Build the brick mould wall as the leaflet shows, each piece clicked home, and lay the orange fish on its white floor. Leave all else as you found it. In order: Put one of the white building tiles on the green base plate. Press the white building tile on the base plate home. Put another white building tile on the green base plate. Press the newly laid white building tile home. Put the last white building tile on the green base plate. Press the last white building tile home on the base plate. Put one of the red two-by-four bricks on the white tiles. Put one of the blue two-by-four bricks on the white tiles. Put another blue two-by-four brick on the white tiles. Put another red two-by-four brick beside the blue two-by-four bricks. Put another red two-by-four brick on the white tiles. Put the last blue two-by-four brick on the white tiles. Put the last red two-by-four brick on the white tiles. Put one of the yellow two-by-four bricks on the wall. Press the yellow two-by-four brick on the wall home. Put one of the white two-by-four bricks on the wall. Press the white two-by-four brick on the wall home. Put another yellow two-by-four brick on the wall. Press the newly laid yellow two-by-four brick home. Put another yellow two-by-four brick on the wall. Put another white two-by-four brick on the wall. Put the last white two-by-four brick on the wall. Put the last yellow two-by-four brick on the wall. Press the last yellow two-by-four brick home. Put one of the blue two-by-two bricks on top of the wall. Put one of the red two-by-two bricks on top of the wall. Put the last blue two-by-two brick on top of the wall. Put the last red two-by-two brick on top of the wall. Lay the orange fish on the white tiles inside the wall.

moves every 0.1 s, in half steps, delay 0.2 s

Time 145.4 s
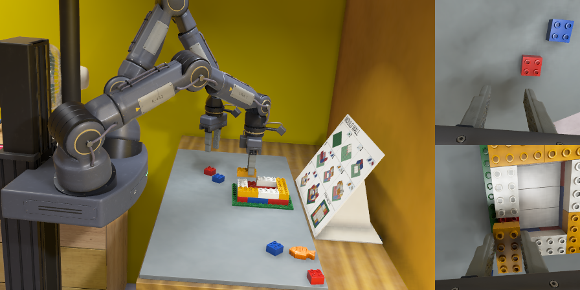C519 R540647626500600500498500400031e487557577 L507643668500600500445500416041e466519663

hold
R499508498
R499516498
R501520496
R501518496
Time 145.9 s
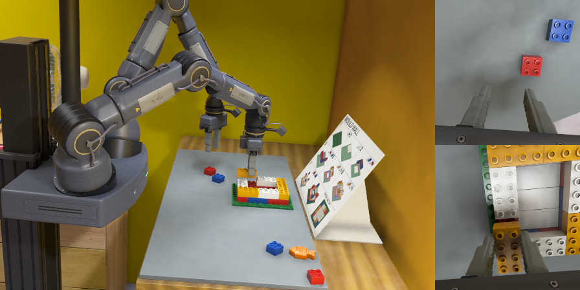C519 R540648626500600500498500400031e487558576 L507643668500600500445500416041e466519663

R501516496
R499516498
R499514498
R499512498
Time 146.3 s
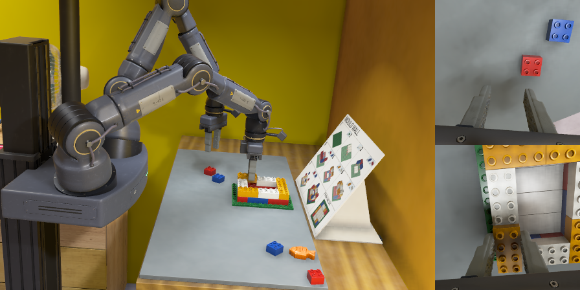C519 R541651625500600500498500400031e488560577 L507643668500600500445500416041e466519663

R499512498
R499518498 L499502498
R499522498
R499526498
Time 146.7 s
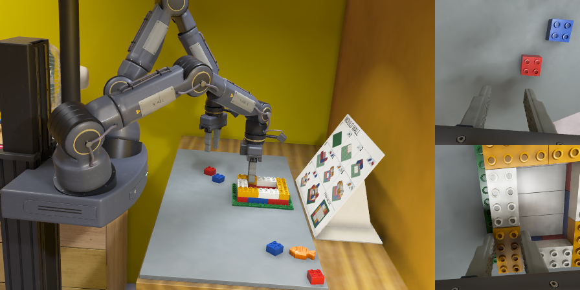C519 R541652625500600500498500400031e489561577 L507643667500600500445500416041e466519663

hold
hold
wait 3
R497510497
R497502497500498500510
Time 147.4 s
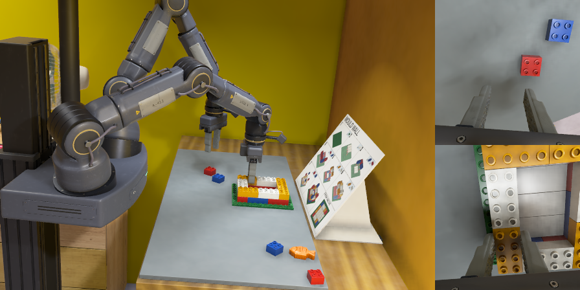C519 R541653625500600500498500400031e489562577 L507643667500600500445500416041e466519663

R497500497500498500509
hold
hold
hold
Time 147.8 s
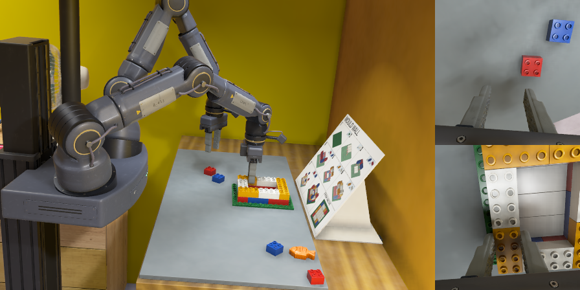C519 R541653625500600500498500400031e489561577 L507643667500600500445500416041e466519663

hold
R498498499
R498490499
R498482499
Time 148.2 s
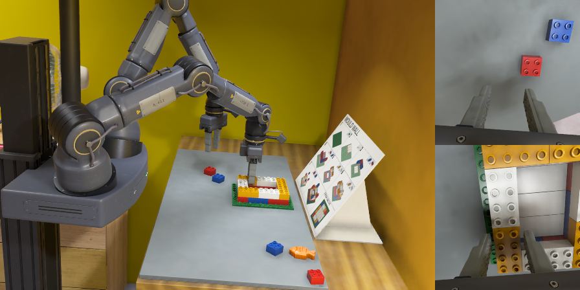C519 R541653625500600500499500400040e489561577 L507643667500600500445500416041e466519663

R499478498
R499480498
R496488499
hold
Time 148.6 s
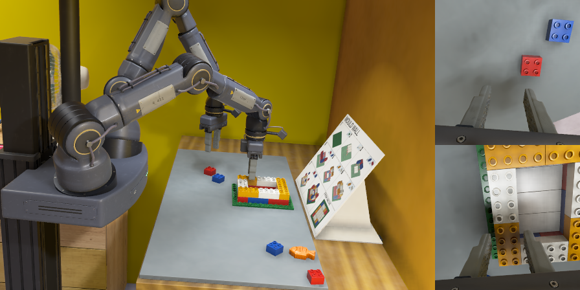C519 R541649625500600500499500400040e488559576 L507643667500600500445500416041e466519663

hold
R499502498500500500473
hold
R499500498
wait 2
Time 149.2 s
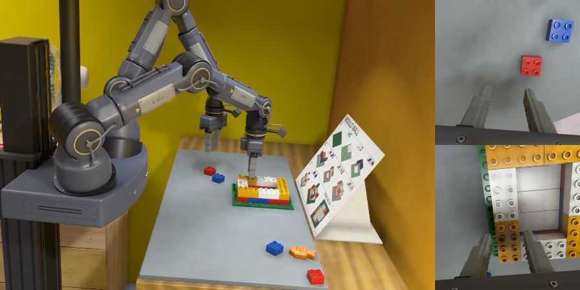C519 R541648625500600500499500400040e488559576 L507643667500600500445500416041e466519663

hold
R496502499
R486504498
R475504499
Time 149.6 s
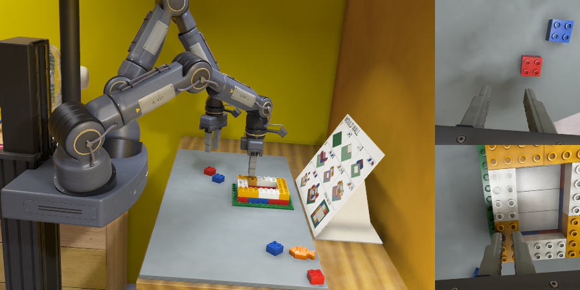C519 R541648625500600500499500400013e488558576 L507643667500600500445500416041e466519663

R482504499
R492506498
R499510498
R499510498
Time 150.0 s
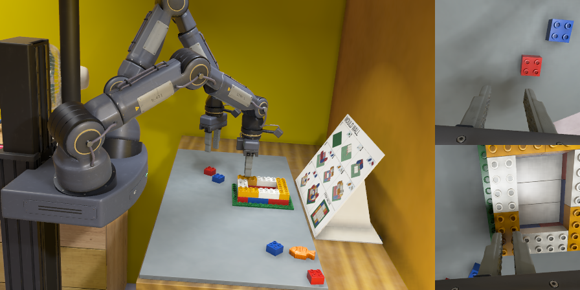C519 R537649625500600500499500400013e487556576 L507643667500600500445500416041e466519663

R499508498
R497508497
R497512497
R497516497
R497520497
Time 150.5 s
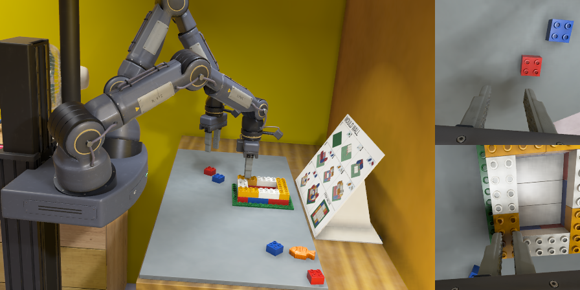C519 R538650625500600500499500400013e487557576 L507643667500600500445500416041e466519663

R497522497
R499524498
R499528498
R499532498
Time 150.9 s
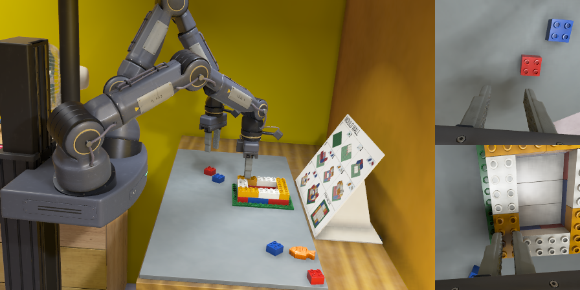C519 R537650625500600500499500400013e487557577 L507643667500600500445500416041e466519663

R499534498
hold
R499536498
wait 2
R499514498
R499492498500502500535
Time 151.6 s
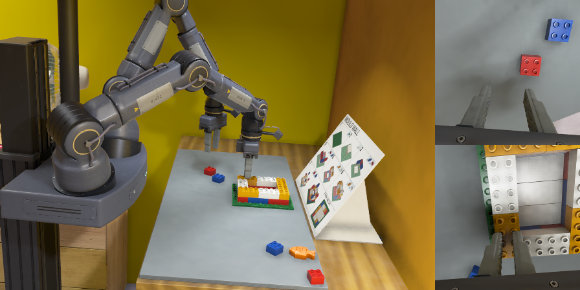C519 R537650625500600500499500400013e487558577 L507643667500600500445500416041e466519663

R498466493
R499442481501504498500
R501456451501510498500
R507480421500518500500
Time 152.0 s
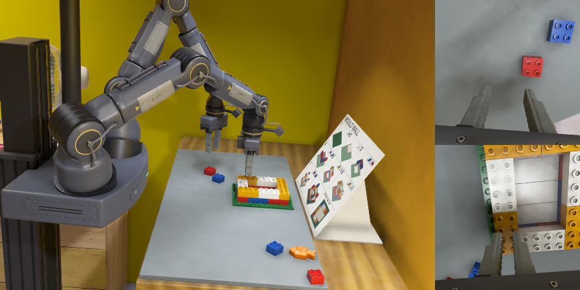C519 R538645625500600500498500400013e486555576 L507643668500600500445500416041e466519663

R513494400500522500500
R514500396500524500500
R512502395500524500500
R512500395500524500500
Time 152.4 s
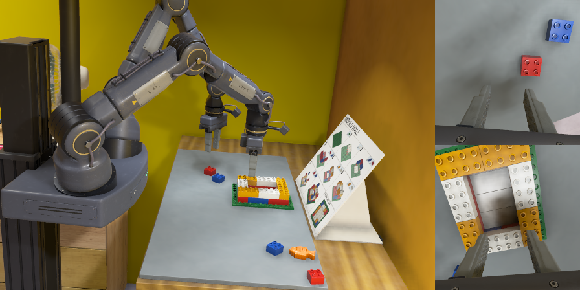C519 R540641607500600500484500401048e486545566 L507643667500600500445500416041e466519663

R512500395500524500500e504478439
R512502394500524500500
R512502395500524500500
R512500395500524500500
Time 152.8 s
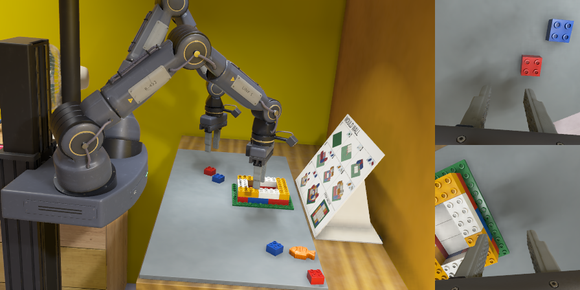C519 R543641584500600500466500406048e486539553 L507643667500600500445500416041e465519663

R511500397498524499500
R512502395498524499500
R512502394500524500500
R514502396500524500500
